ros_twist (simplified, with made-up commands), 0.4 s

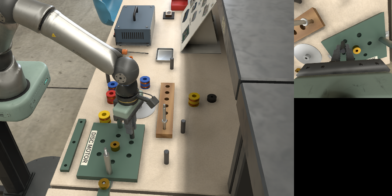R 578 -239 78, 0 0 -100, -34 -94 0, 15. Camera 726 -933 782, -10 76 -64, 99 10 -4

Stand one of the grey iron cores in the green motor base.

twist: {linear: {x: -0.008, y: -0.015, z: -0.018}, angular: {x: 0.00, y: 0.00, z: 0.00}}
gripper: {position: 0.000}
